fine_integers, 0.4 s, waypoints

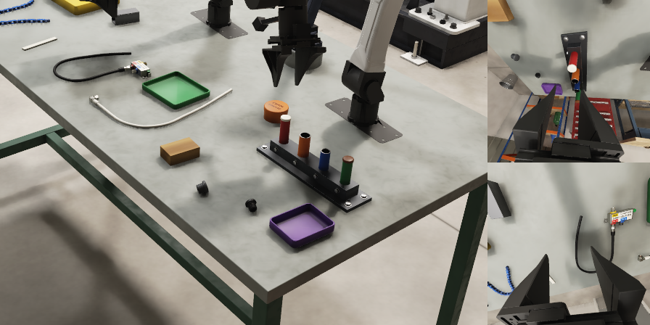R 398 -293 118, -1 3 -100, 5 100 3, 75. L 303 308 169, 16 38 -91, -96 26 -6, 44. Camera 1230 1430 941, -50 -67 -56, -82 57 5
39820,-29291,11792,-792,-31270,-425,7500,30276,30773,16891,-16879,21762,2934,4353

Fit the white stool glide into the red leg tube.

done
